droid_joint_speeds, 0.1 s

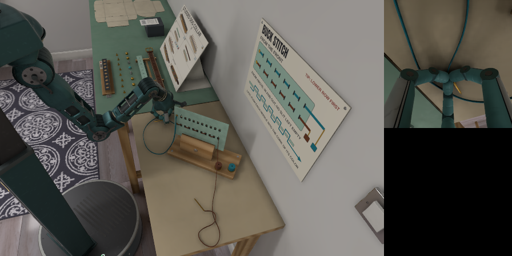R joints 30 14 115 15 -91 162, 447 -177 -1, 1 0 -100, -99 12 -1, 2, tips 0 -7 137, 10 6 137, -8 4 137. Torso joints 579. Base. Camera -194 -753 889, 56 37 -74, 59 -81 4

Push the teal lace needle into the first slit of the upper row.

[0.00, 0.00, 0.00, 0.00, 0.00, 0.00, 1.00, 0.000, 0.046, -0.035, -0.062, -0.033, -0.051, 0.059, -0.032, -0.049, 0.000, 0.000, 0.000, 0.00]
